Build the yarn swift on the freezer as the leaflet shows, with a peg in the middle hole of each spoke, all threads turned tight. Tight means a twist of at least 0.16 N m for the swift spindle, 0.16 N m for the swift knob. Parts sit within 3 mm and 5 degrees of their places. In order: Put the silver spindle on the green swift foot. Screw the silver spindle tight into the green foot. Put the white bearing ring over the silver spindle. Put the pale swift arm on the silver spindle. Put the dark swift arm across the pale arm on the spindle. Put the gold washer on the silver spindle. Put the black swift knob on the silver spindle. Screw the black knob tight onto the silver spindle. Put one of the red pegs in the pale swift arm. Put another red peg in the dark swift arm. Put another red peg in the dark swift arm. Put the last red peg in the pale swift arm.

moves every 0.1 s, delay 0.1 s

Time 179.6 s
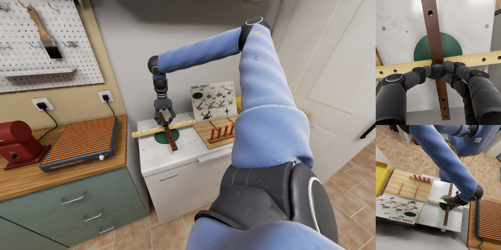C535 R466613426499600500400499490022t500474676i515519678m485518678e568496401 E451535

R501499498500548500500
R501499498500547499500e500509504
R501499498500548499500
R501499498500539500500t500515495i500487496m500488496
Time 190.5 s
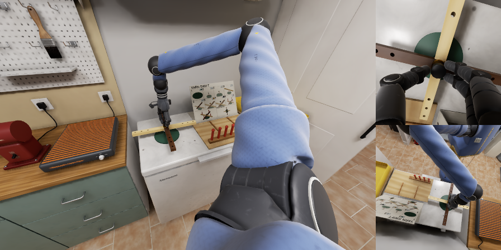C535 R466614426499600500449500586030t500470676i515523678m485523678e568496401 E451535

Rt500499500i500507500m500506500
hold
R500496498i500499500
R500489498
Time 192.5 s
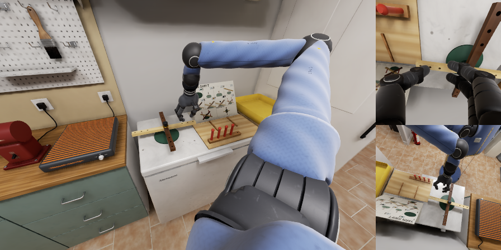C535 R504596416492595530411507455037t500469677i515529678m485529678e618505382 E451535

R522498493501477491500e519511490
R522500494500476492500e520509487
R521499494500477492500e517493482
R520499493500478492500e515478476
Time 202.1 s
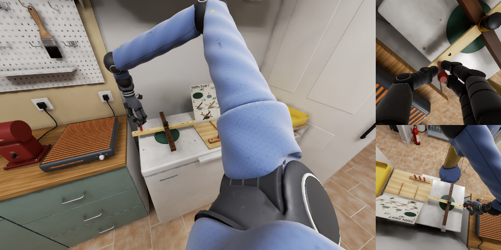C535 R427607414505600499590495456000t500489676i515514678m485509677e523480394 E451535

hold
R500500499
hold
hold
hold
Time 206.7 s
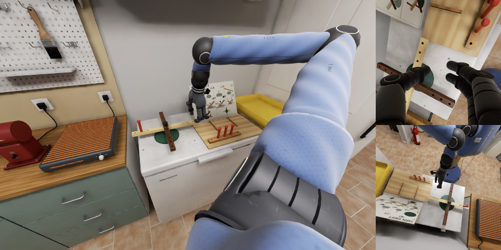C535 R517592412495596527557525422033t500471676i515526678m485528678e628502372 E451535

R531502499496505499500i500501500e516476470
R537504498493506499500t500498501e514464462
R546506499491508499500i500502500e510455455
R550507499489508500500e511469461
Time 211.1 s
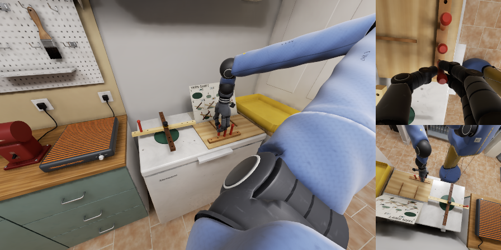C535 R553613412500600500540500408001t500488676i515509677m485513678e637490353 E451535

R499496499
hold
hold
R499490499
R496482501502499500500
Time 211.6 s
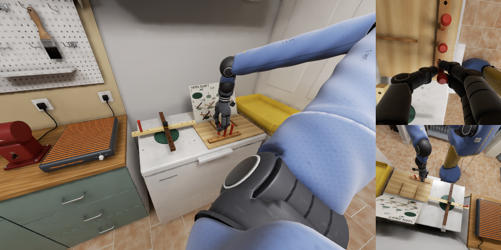C535 R553613412500600500540500408001t500488676i515509677m485513678e637489353 E451535

R484477506506497500500
R471475512510496500500
R463475517512495500500
R459477519513494500500
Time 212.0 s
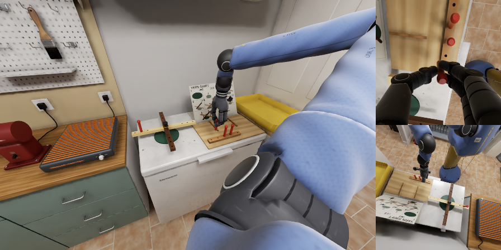C535 R546604415499600508543508410001t500488676i515509677m485513678e635487354 E451535

R457480520513493500500
R457483520511493500500
R459487519508494501500e480507526
R460490519506494501500e480510526
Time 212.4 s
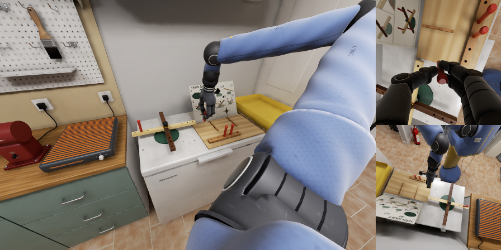C535 R528596425498597525552523417001t500488676i515509677m485513678e626487363 E451535

R463492518505494501500
R463494518504494501500
R465494517503494501500
R469497515502495501500
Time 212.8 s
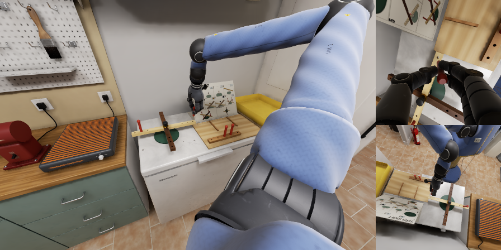C535 R509592434495595532559528425001t500488676i515509677m485513678e611484375 E451535

R472498514502495501500
R470498516501495501500
R465498517500494501500e472501518
R460498520499494500500e465500520
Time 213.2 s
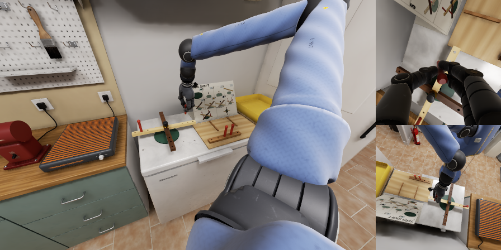C535 R497592441493594532564529429001t500488676i515509677m485513678e601480379 E451535

R458500522497493500500e457494518
R456500523495493499500e450491516
R456499523493493498500
R458500522490493497500
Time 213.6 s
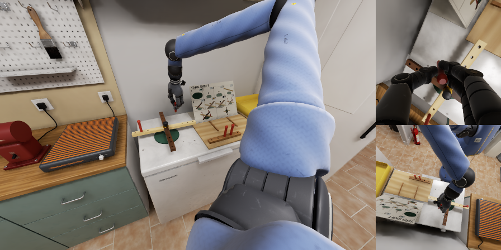C535 R477593451492596525572523435001t500488676i515509677m485513678e574475387 E451535

R459501522488493497500
R461502522486494496500
R462504521486494495500e421511515
R468509516488495496500e435523517
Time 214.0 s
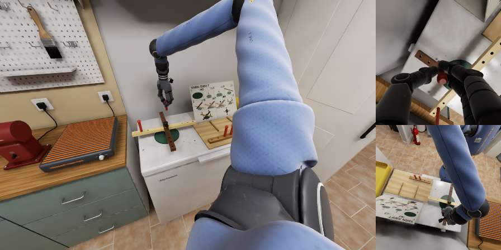C535 R461594460497600508578507438001t500488676i515509677m485513678e550474391 E451535

R476514511491497497500e451528516
R489514505496498499500
R498510500
R502504497
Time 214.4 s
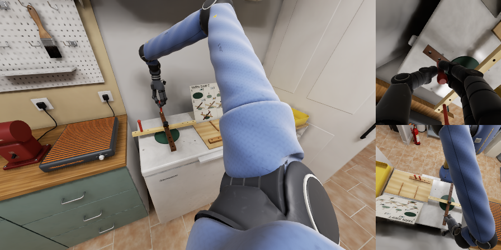C535 R451601465502600493582495443001t500488676i515509677m485513678e530482396 E451535

hold
hold
hold
R501502499
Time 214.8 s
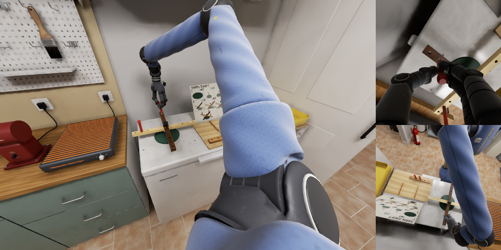C535 R451602465501600494582495443001t500488676i515509677m485513678e530482397 E451535

R502504498499500500500
R502505498
R501504499
R500505499
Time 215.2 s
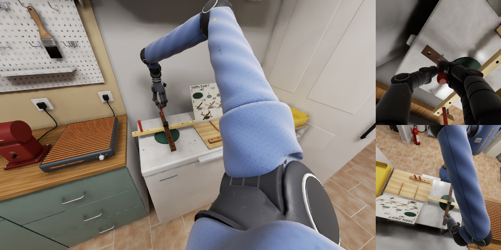C535 R452605465502600493582495443001t500488676i515509677m485513678e530484397 E451535

R500506498
R500506498
R501505498
R501503498
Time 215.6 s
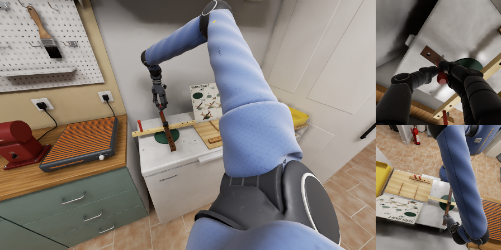C535 R452608465502600493582495443001t500488676i515509677m485513678e530485398 E451535

hold
hold
hold
R500498499t500505498i500497499m500495498
Rt500496500i500506500m500503499
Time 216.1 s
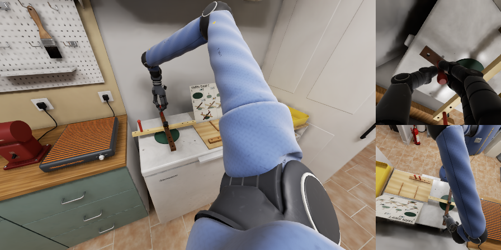C535 R452609465501600493582495443001t500488676i515509677m485513678e530486398 E451535

Rt500486501i500516501m500512500
Rt500483501i500519501m500514500
Rt500486501i500516501m500513501
Ri500508500m500506500
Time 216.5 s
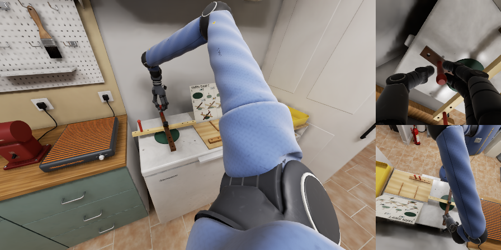C535 R452609465501600493582495443028t500474677i515524678m485525678e530486398 E451535

Rt500498500
hold
R500494498
R500485498
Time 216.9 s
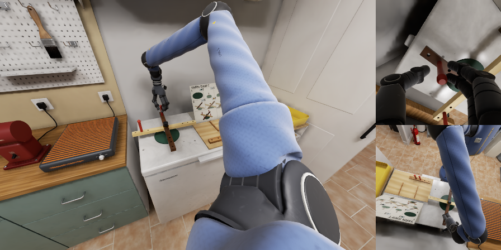C535 R452609465501600493582495443036t500470677i515529678m485528678e530485398 E451535

R503473497502501500500i500499500
R509462494504501501500
R519463489506502502500e536486492
R531472485510504503500
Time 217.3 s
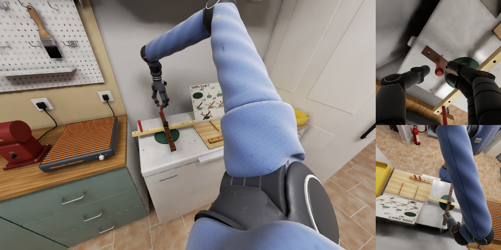C535 R455597463500600497581498442036t500470677i515528678m485528678e541478394 E451535

R538482482513505504500
R539486480514505505500
R539488479513506504500
R540489479511506503500e562512489
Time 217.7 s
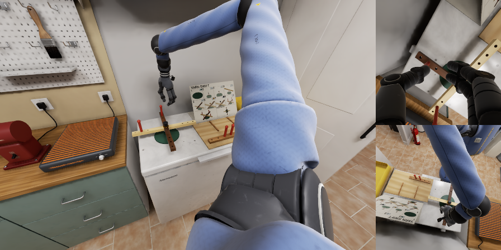C535 R470589457493598517576516437036t500470677i515528678m485528678e572477389 E451535

R541491480509506502500
R542493480506506502500
R542494479504506501500
R543495479503506500500t500501500m500499500
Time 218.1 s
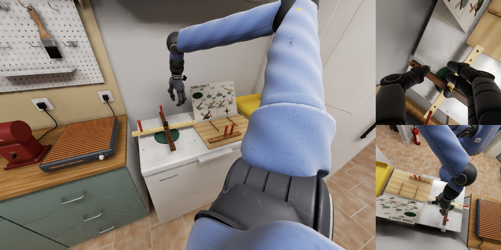C535 R486586450491595529570527434036t500470677i515528678m485528678e592482385 E451535

R541496480502506499500e540523490
R539497482501506498500e534519490
R534498485500505498500e523500484
R531498486499504498500e516480476
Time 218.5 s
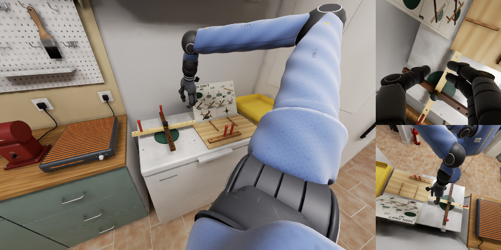C535 R505585441493594534563531429034t500471677i515528678m485528678e613490377 E451535

R533498484498505498500e513468468
R538499482498506499500e513463461
R545501480497506499500e519472460
R549502479496507500500i500499500e527491466
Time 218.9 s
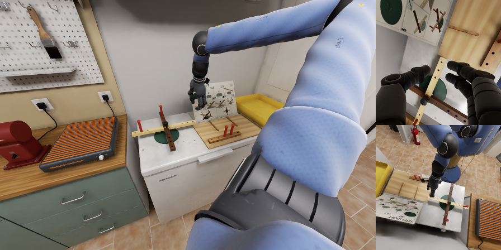C535 R521586435496594533558529424034t500471677i515528678m485527678e621476361 E451535

R549506479494507500500
R549509479492507500500
R547512479490507499500
R546515479488506499500
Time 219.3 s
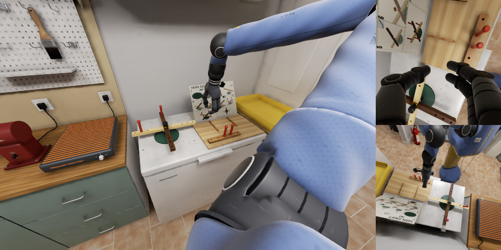C535 R542590426498597524550522416034t500471677i515527678m485527678e633478348 E451535

R545517480486506500500
R543519482486506500500t500501500
R534521486489505500500i500499500m500499500
R523522490492503500500
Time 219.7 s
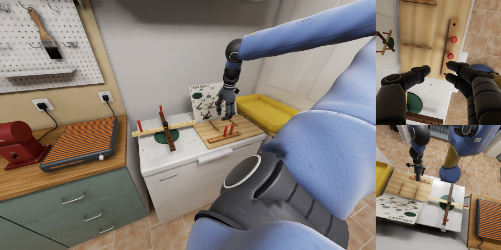C535 R561598418499600505542505410033t500472677i515527678m485527678e639480342 E451535

R512518494
R503513497499501499500
R499506498
hold
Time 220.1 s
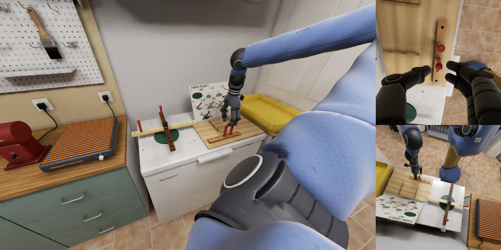C535 R565606416499600500540500408032t500472677i515526678m485527678e639482344 E451535

R500498499
hold
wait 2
R499506499
R498513499500499500500t500501500
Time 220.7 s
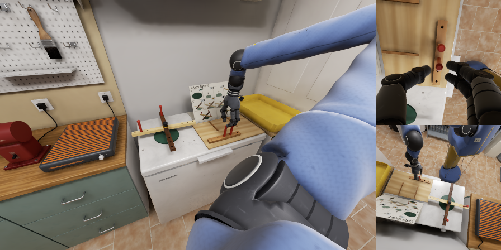C535 R565606417500600500540500408032t500472677i515526678m485527678e639483345 E451535

R498517499t500504499i500498500m500498500
R499517499t500504500i500497500m500497500
R499516499t500502500i500499500m500499500
R499515498t500504499i500497499m500497499
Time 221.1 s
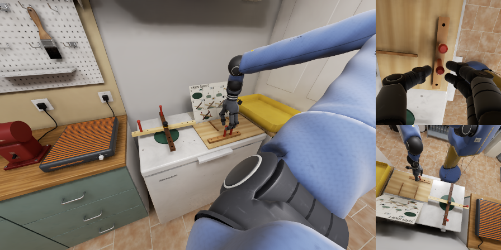C535 R564614417500600500541500409027t500475676i515524678m485525678e639487348 E451535

R500513498t500501500i500500501m500500501
R500510498t500503499i500498500m500498500
R500505499t500500501
Rt500502500
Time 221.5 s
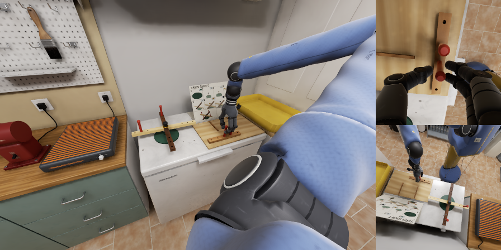C535 R564620417499600500541500409023t500478676i515523678m485524678e639489350 E451535

Rt500505499i500496499m500496499
Rt500501500i500499500m500499500
Rt500503499i500497499m500497499
Rt500503501i500496501m500497501
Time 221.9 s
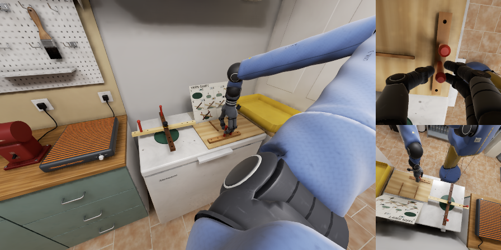C535 R564620417500600500541500409018t500480676i515521677m485521677e639489350 E451535

hold
Rt500503501i500497501m500497501
Rt500504500i500495500m500495500
Rt500505500i500494500m500494500
